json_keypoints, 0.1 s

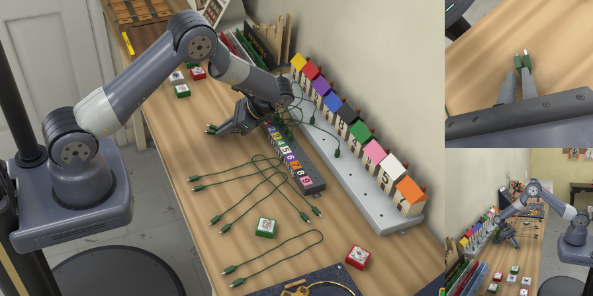R 471 110 867, -64 32 -70, 44 90 0, 13. Base. Camera 117 -913 1848, 24 68 -70, 94 -33 0
{"arm": {"points": [548.1, 72.5, 951.1, 463.6, 95.7, 867.4, 478.2, 125.0, 867.3]}, "base": [0.0, 0.0, 0.000]}

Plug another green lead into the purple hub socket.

{"arm": {"points": [548.8, 74.0, 950.9, 461.4, 90.3, 866.9, 482.6, 133.1, 866.6]}, "base": [-0.1, 0.0, 0.000]}
